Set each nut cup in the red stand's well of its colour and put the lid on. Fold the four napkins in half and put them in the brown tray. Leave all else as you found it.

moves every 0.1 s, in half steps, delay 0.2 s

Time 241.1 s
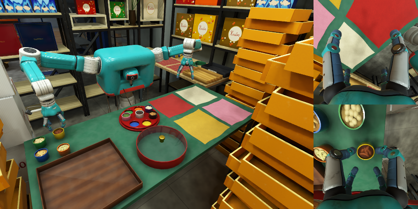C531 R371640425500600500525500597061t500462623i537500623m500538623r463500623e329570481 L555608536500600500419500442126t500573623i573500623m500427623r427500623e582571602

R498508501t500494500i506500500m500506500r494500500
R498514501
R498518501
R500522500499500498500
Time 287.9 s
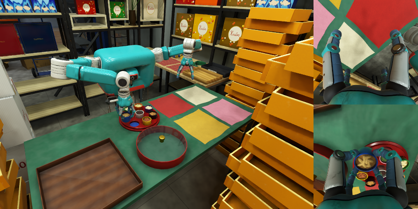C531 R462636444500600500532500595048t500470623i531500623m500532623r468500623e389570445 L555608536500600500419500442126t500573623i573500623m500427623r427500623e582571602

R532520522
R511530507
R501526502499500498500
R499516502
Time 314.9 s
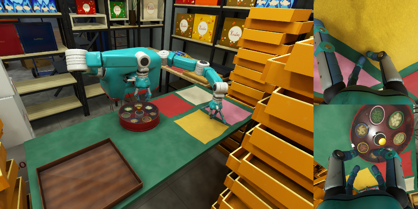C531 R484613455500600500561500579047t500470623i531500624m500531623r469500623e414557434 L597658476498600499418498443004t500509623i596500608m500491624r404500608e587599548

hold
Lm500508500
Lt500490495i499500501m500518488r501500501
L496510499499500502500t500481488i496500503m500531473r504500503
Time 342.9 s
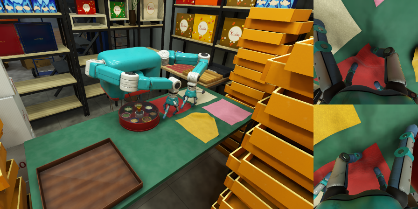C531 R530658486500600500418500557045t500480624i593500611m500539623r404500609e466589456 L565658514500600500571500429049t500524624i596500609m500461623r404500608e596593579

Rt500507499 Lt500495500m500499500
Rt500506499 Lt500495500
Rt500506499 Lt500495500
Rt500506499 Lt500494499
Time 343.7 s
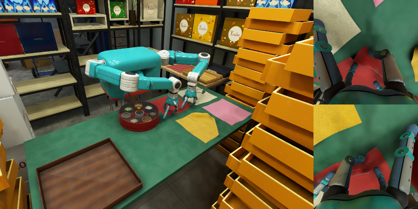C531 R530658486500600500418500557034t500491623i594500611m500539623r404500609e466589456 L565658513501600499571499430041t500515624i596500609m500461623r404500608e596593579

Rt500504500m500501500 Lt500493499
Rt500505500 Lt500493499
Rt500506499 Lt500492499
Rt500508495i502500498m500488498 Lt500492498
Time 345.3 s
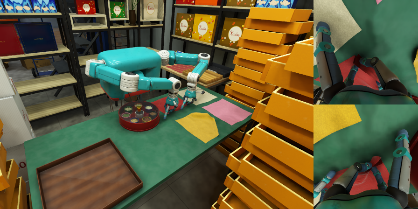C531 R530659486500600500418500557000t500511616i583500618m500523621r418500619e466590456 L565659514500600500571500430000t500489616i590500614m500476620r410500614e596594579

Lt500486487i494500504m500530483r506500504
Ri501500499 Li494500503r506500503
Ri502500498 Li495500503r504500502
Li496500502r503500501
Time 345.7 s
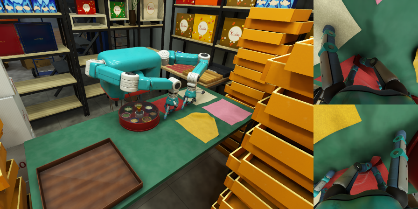C531 R530659486500600500418500557000t500511616i582500619m500524621r421500621e466590456 L565658514500600500571500430000t500489616i583500618m500476620r417500619e596593579

Li496500502r503500502
R499500502 Lr504500502
R499498502 L499498502
R499496502 L499496502i498500501r501500500
L501496502r501500500
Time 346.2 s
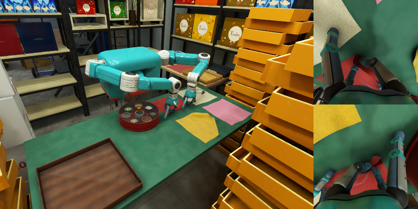C531 R530659487500600500418500557000t500511616i580500620m500524621r421500621e466590456 L565658514500600500571500430000t500489616i577500621m500476620r423500622e596593579

hold
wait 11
R499492502 L498492501
R497484503 L497486503
R495474506 L495478506t500485486
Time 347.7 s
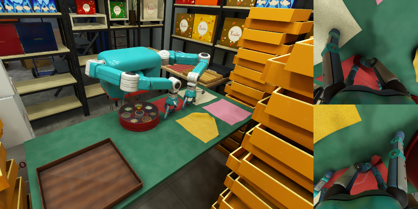C531 R530658487500600500418500557000t500511616i580500620m500523621r421500621e466590456 L565658514500600500571500430000t500489617i576500622m500476621r425500622e596593579

R495468506 L496472507
R494466508 L496468507
R494464508 L496466507
R493462511 L494464508
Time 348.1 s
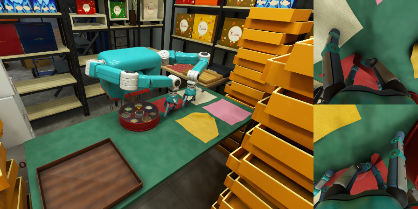C531 R529654487500600500418500557000t500511616i580500620m500523621r421500621e466587455 L564654515500600500571500430000t500489617i576500622m500476621r425500622e596591580

R489464514 L493466511
R486468517500498500500 L489468514
R485470521500494500500 L488470514
R486474523500492500500 L487474519
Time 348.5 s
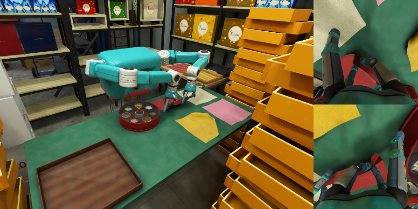C531 R528647489500600500418500557000t500511616i580500620m500523621r421500621e465583455 L563647516500600500571500430000t500489617i576500622m500476621r425500622e596588582

R483476526501492502500 L485476521
R481478527501492502500 L484478524
R481482527500492500500 L484478524
R481488529500492500500 L482482524
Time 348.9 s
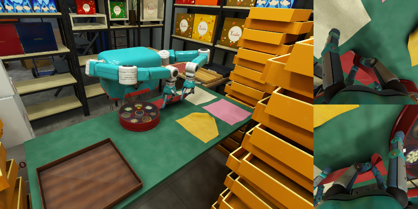C531 R525641494500600500415500553000t500511616i580500620m500523621r421500621e465579455 L561642520500600500571500430000t500489617i576500622m500476621r425500622e596585584

R481492529500490500500 L480486525
R483496526500488500500 L481492527
R485500525500486500500 L481496527
R485502525500486500500 L481500527
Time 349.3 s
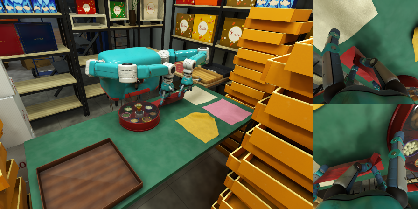C531 R521639500500600500412500547000t500511616i580500620m500523621r421500621e465577456 L557639525500600500571500430000t500489617i576500622m500476621r425500622e595582587

R484504524500486500500 L481504527
R487504521500488500500 L484506524
R488504516500490500500 L487504521
R491502511500492500500 L491502513
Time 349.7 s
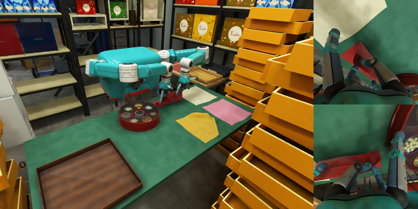C531 R518639505500600500407500538000t500511616i580500620m500523621r421500621e465577456 L553639530500600500571500430000t500489617i576500622m500476621r425500622e595582590

R494500508 L492500509
hold
L499498502
hold
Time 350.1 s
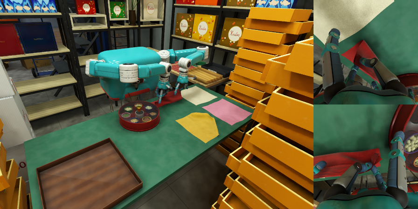C531 R516640508500600500405500533000t500511616i580500620m500523621r421500621e466578457 L551640533500600500571500430000t500489617i576500622m500476621r425500622e595582591

hold
R499502502 L499502502502500501500
R497508505 L495508506
R494514508 L495514510505500503500e499502496
R492518509 L493518512507500504500
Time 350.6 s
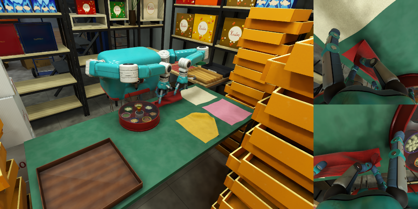C531 R516641508500600500406500533000t500511616i580500620m500523621r421500621e466578457 L551641534499600501571501430000t500489617i576500622m500476621r425500622e595582591

R492522509 L491520513508500506500
R492522509 L491522513508500506500
R494524508 L493524512508500506500
R495524506 L495526510506500505500
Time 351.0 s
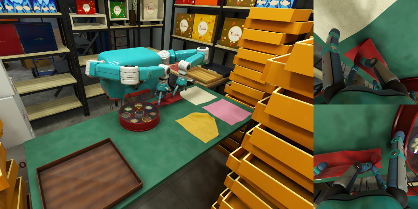C531 R515646510500600500405500533000t500511616i580500620m500523621r421500621e467580457 L549645536496600506571507430000t500489617i576500622m500476621r425500622e595583591

R495526504 L494528508503500503500
R495526504 L496526507503500503500
R497520503 L498522507
R498516501 L499518504502500501500
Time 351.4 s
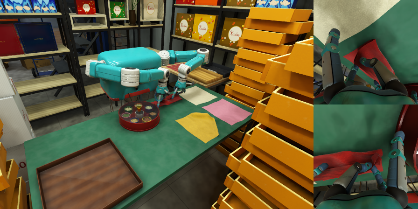C531 R514652511500600500406500533000t500511616i580500620m500523621r421500621e467583457 L548652538492599510571513430000t500489617i576500622m500476621r425500622e596587590

R498510501 L497512503
R498506501 L499506502
hold
hold
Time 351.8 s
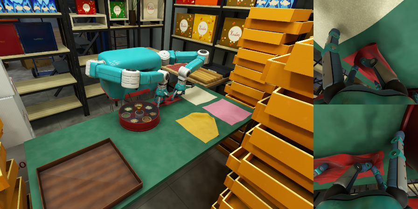C531 R514655511500600500406500533000t500511616i581500620m500523621r421500621e468586458 L548656539491599512570514431000t500489617i576500622m500476621r425500622e596590590

R498498501
hold
R498496501
R500490500 L500492500
R501484498 L501484498
R503476495 L503472497
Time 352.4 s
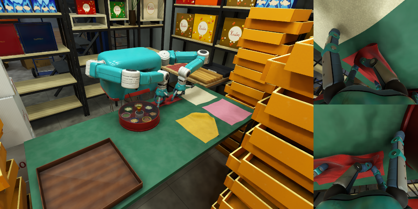C531 R514655511500600500406500533000t500511616i581500620m500523621r421500621e468586458 L548656539491599512570514431000t500489617i576500622m500476621r425500622e596590590

R503466495 L503464497499500498500
R505462494 L503460495498500499500
R505462494 L503460495498500499500
R507462489 L506460492498502499500
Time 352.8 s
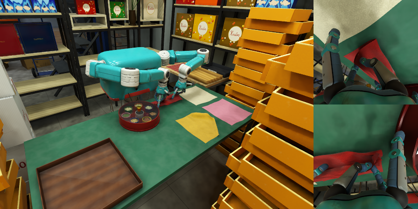C531 R515650510500600500406500533000t500511616i581500620m500523621r421500621e467583457 L548650538492599511571514431000t500489617i576500622m500476621r425500622e596587590

R512466484 L509462487497502497500
R516474478 L513468479497500497500
R520484475 L517474474495500497500
R521492473 L520484471493500496500
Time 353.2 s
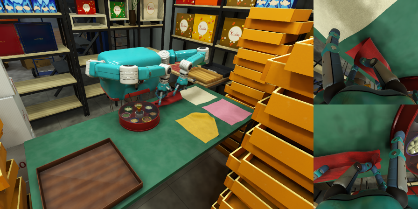C531 R517643507500600500406500533000t500511616i581500620m500523621r421500621e466580457 L550642535494599509570511430000t500489617i576500622m500476621r425500622e595583590

R520498471 L522490470494500495500
R520506471 L522498468494500495500
R519512471 L520506469e502504485
R516512476 L518510476497500497500e500500485
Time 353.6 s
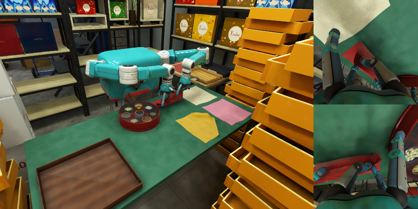C531 R521642500500600500406500533000t500511616i581500620m500523621r421500621e465580456 L555639529496600505571506430000t500489617i576500622m500476621r425500622e595583588

R513510481 L513508481497500497500e502504491
R509506489 L509506487
R507502494 L506504492
hold
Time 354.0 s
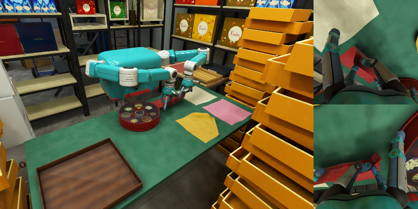C531 R525645495500600500406500533000t500511616i581500620m500523621r421500621e465582455 L558641524498600503571503429000t500489617i576500622m500476621r425500622e595583585

hold
R496498507 L496496507
R491496511 L491496513
R486494517 L485496521501500502500
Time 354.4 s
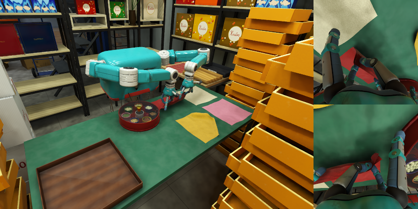C531 R525646495500600500406500533000t500511616i581500620m500523621r421500621e466582455 L559642523498600503571503429000t500489617i576500622m500476621r425500622e595584585

R484494522 L481496527503500503500
R483496526 L478498530
R481498527 L478502532505500503500
R481500527 L478506532507500504500
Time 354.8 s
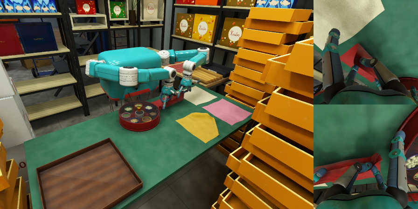C531 R523645499500600500406500533000t500511616i581500620m500523621r421500621e465582455 L556642527497600504571505430000t500489617i576500622m500476621r425500622e595584587

R481504527 L480510531508500506500
R481510527 L480514529508500506500
R482512524 L481516527507500504500
R483516520 L482520524507500504500
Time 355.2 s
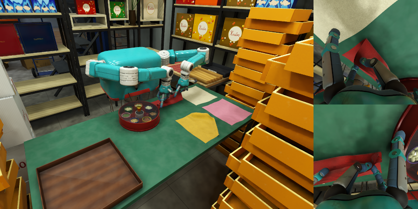C531 R519646504500600500406500533000t500511616i581500620m500523621r421500621e466581456 L551644534494599509571511430000t500489617i576500622m500476621r425500622e595584589

R485518519 L486524523506500507500
R484522517 L487528521506500507500
R486522517 L489528518507500504500
R489520512 L490526516505500503500
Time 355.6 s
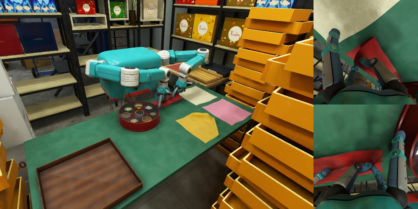C531 R516650509500600500406500533000t500511616i581500620m500523621r421500621e467583457 L548649539490598514570517431000t500489617i576500622m500476621r425500622e596586590

R492516509 L493522512505500503500
R493510506 L497514509
R495506504 L497506505502500501500
hold
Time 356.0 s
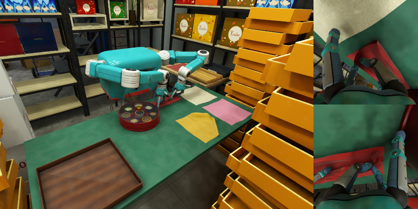C531 R514655511500600500406500533000t500511616i581500620m500523621r421500621e468585458 L546655542487598518570522432000t500489617i576500622m500476621r425500622e596590589

L499500502
R498498501
hold
R498496501 L500496500
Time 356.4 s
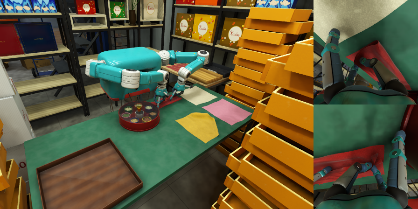C531 R513655511500600500406500533000t500511617i582500620m500523621r421500621e468586458 L545656542487597519570523432000t500489617i576500622m500476621r425500622e596591589

R499492498 L502490499
R503484495 L503482497498500499500
R507476494 L506474492494500495500
R508468491 L507468489493502496500
R509466487 L511464486493502496500
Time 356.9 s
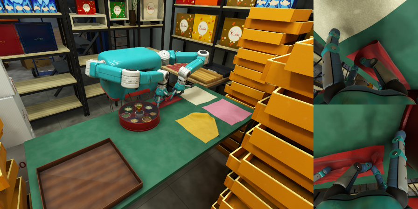C531 R514654511500600500406500533000t500511617i582500620m500523621r421500621e468585458 L546655542487597518570522432000t500489617i576500622m500476621r425500622e596590589

R512468484 L511464482492500494500
R515474479 L516468476492500494500e496478495
R519482473 L517474474492500494500
R522488470 L520480471492500494500
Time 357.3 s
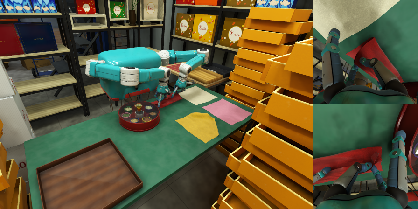C531 R516648508500600500406500533000t500511616i582500619m500523621r421500621e467582457 L548648538491599513570515430000t500489617i576500622m500476621r425500622e596586590

R523492472 L522484470492500494500
R521500473 L522492468493500496500
R520506471 L522500468494500495500
R520510471 L522506468495500497500
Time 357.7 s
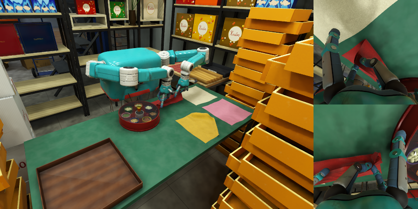C531 R520645502500600500406500533000t500511616i582500619m500523621r421500621e466582456 L553644532495600507571508430000t500489617i576500622m500476621r425500622e595584589

R519514473 L520512471495500497500
R518518476 L519518473
R516520478 L519520473
R513518481 L516518476499500498500
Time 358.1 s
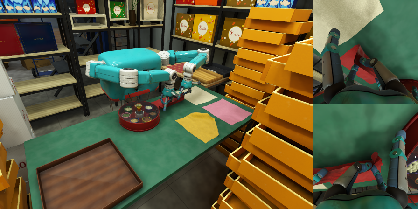C531 R525648496500600500406500533000t500511616i582500619m500523621r421500621e466584455 L557645525497600503571504430000t500489617i576500622m500476621r425500622e596586586

R510514484 L512514484
R505510490 L507510489
R505506494 L504506493
hold
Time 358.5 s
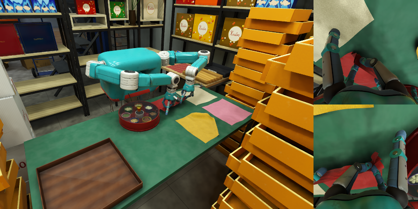C531 R528652491500600500406500533000t500511616i582500619m500523621r421500621e466587455 L561649520498600503571503429000t500489617i576500622m500476621r425500622e596589582

hold
R495494506 L495494506
R492490509 L493490511
R489486514 L489484518
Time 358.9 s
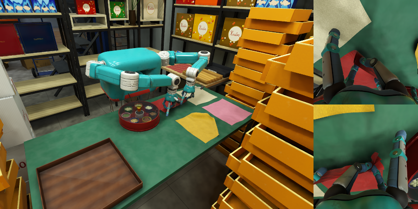C531 R529654490500600500406500533000t500511616i582500619m500523621r421500621e466588456 L562651519498600503571503430000t500489617i576500622m500476621r425500622e596589582

R487484519 L486482523
R484482522 L481484527
R482484524 L479486527501500502500
R482488524 L480488529503500503500
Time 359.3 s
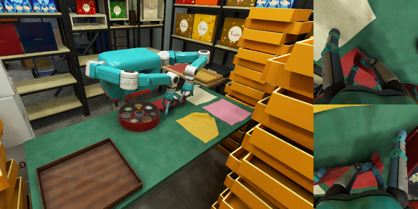C531 R527652493500600500406500533000t500511616i583500619m500523621r421500621e466586455 L560648522498600503571503430000t500489617i576500622m500476621r425500622e596588584

R481490527 L480494529
R481494527 L480500529505500503500
R481498527 L480506529506500505500
R480504525 L481512529506500505500
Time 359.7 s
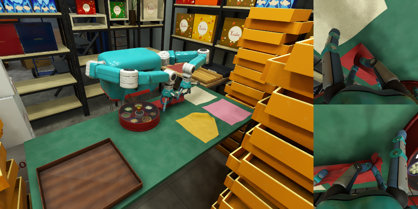C531 R523649498500600500406500533000t500511616i583500619m500523621r421500621e466584455 L556647528497600504571505430000t500489617i576500622m500476621r425500622e596586587

R482508524 L483516526507500504500e501500504
R484514522 L484518524507500504500
R485516519 L485520521505500503500
R486518517 L489522518503500503500
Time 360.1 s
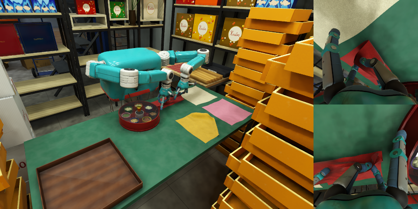C531 R519650503500600500406500533000t500511616i583500619m500523621r421500621e466584456 L551649534494599509571510430000t500489617i576500622m500476621r425500622e596587588

R491514511 L491518513503500503500
R492510507 L495512510
R495504504 L497506505
R497502503 L499502504
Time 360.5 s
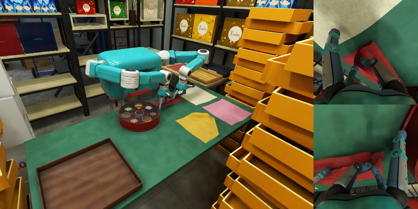C531 R517654507500600500406500533000t500511616i583500619m500523621r421500621e467586457 L549654537492599512570514430000t500489617i576500622m500476621r425500622e596589589

hold
hold
R500496500
Rt500508492m500480491
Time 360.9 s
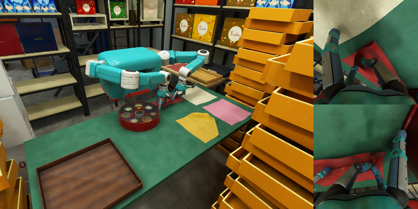C531 R516655507500600500406500533000t500511616i583500619m500523621r421500621e467586457 L549655538491599512570515431000t500489617i576500622m500476621r425500622e596590589

Rt500488504m500515503
hold
Rt500485506
Rt500490504m500516501
Rm500516501
Rm500516500
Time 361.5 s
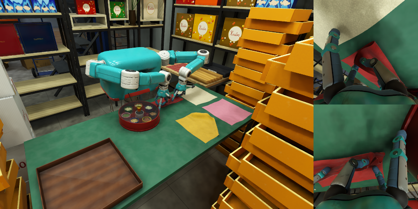C531 R516655507500600500406500533022t500499621i583500619m500535623r421500621e467586457 L549655538491599512570515430000t500489617i576500622m500476621r425500622e596590589

Rm500516499
Rm500513499
Rm500510499
Rm500506499
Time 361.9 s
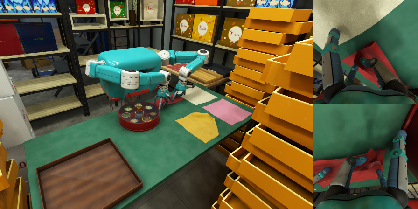C531 R516655507500600500406500533046t500494623i583500619m500554624r421500621e467586457 L549655538491599512570515430000t500489617i576500622m500476621r425500622e596590589

hold
Rm500502500
Lt500490490m500523489
Lt500512504m500485503
hold
